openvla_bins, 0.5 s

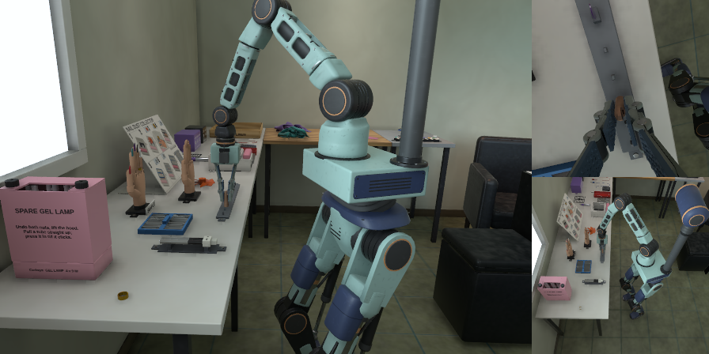R -140 65 1335, -2 96 27, 100 2 -2, 14. Base. Camera 1255, 1 -96 -27

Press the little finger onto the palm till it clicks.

119 92 131 128 128 128 0 128 128 128
